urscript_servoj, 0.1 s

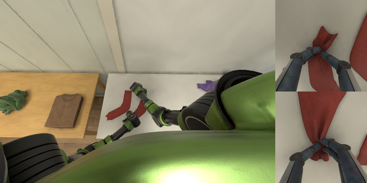R joints -17 7 72 -36 -97 -63, 462 -167 18, 0 0 -100, 15 99 0, 1, tips 0 -9 146, 12 8 147, -12 9 147. L joints -64 -15 95 -41 -77 -89, 264 1 18, 0 0 -100, 95 31 0, 9, tips 0 7 146, 12 -10 147, -12 -29 146. Torso joints 771. Base. Camera 91 -16 955, 42 -12 -90, -26 -97 0
servoj([-0.3047, 0.1234, 1.2509, -0.6208, -1.7016, -1.0914]) # right
rq_move(254) # right
set_thumb([0.000, -0.009, 0.146]) # right
set_index([0.012, 0.008, 0.147]) # right
set_middle([-0.012, 0.009, 0.147]) # right
servoj([-1.1209, -0.2622, 1.6499, -0.7118, -1.3444, -1.5560]) # left
rq_move(237) # left
set_thumb([0.000, 0.007, 0.146]) # left
set_index([0.012, -0.010, 0.147]) # left
set_middle([-0.012, -0.029, 0.146]) # left
set_torso([0.771])
set_base([0.000, 0.000, 0.0000])

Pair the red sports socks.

servoj([-0.3041, 0.1238, 1.2426, -0.6194, -1.6955, -1.0889]) # right
rq_move(255) # right
set_thumb([0.000, -0.011, 0.146]) # right
set_index([0.012, 0.001, 0.147]) # right
set_middle([-0.012, 0.003, 0.147]) # right
servoj([-1.1204, -0.2619, 1.6439, -0.7118, -1.3406, -1.5535]) # left
rq_move(255) # left
set_thumb([0.000, 0.002, 0.146]) # left
set_index([0.012, -0.003, 0.147]) # left
